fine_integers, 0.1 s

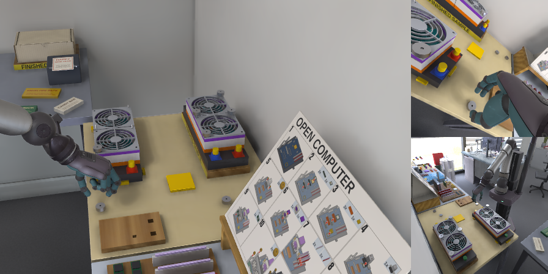R 414 -17 56, 0 1 -100, 97 -22 -1, 37, tips 14 21 124, 24 72 125, 6 72 125, -10 40 66, -21 39 60. Base. Camera 245 -1001 848, 36 76 -54, 91 -41 2
41355,-1687,5643,-24494,-19536,-30,3657,1430,2078,12405,2367,7249,12522,634,7220,12520,-990,3994,6563,-2146,3878,5965,0,0,0

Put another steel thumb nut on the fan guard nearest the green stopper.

41233,-2521,5233,-23978,-20302,26,3671,1448,2069,12412,2320,7233,12523,629,7291,12517,-996,4033,6549,-2067,3897,5949,-11,-3,1
